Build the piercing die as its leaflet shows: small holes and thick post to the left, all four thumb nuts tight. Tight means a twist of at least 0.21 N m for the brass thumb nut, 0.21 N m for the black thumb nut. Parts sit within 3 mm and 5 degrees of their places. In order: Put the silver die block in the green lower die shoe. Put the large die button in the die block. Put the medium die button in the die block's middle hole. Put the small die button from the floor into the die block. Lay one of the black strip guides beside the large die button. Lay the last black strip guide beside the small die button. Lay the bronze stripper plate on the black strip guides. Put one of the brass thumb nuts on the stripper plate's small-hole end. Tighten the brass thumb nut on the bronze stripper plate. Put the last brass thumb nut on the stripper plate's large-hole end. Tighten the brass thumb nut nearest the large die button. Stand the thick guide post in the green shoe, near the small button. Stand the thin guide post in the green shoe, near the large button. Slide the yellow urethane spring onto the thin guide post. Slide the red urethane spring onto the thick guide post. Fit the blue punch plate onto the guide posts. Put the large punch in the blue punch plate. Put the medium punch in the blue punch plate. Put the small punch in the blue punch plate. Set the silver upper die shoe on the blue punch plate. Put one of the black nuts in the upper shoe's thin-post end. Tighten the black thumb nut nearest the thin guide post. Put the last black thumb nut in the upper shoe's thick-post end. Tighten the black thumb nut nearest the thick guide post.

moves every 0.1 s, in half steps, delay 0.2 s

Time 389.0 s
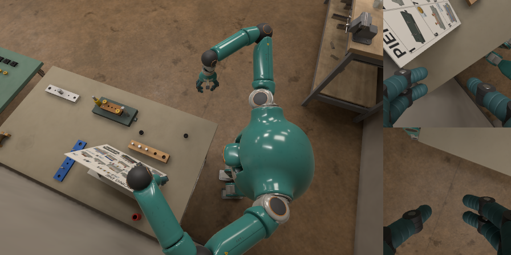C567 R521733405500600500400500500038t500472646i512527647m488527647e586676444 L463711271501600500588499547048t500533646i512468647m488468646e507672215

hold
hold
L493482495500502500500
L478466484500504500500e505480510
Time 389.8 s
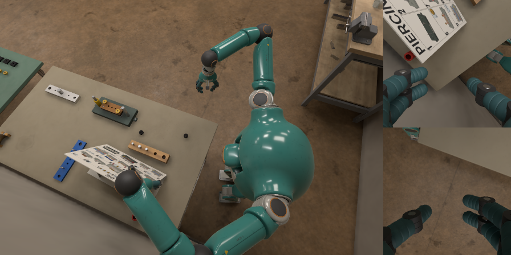C567 R521733405500600500400500501038t500472646i512527647m488527647e586676443 L455705266501600500591499541048t500533646i512468647m488468646e506669216

L423522445498514502500
L429540448498510500500
L446564455498502500500
L463584465500494502500
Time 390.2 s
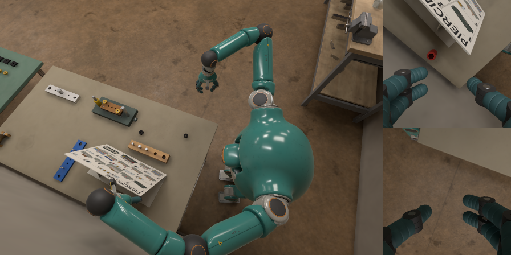C567 R521733405500600500400500501038t500472646i512527647m488527647e586676443 L438707253501600500596499529048t500533646i512468647m488468646e502671222

L477594472500486502500
L488596479500484502500
L493600485500484502500
L493600487500484500500
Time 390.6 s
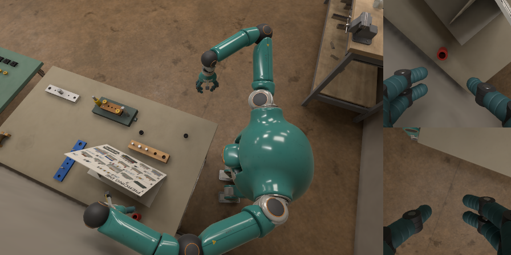C567 R521733405500600500400500501038t500472646i512527647m488527647e586676443 L431726246501600500594499535048t500533646i512468647m488468646e499680221

L495600488500486500500
L497598492500490500500
L497582494500494500500
L498558498
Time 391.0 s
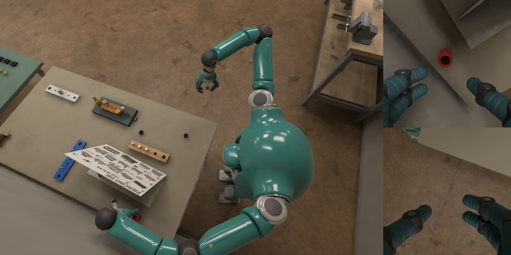C567 R521733405500600500400500501038t500472646i512527647m488527647e586676443 L430745244501600500590499544048t500533646i512468647m488468646e499690217

L500532500
hold
hold
hold
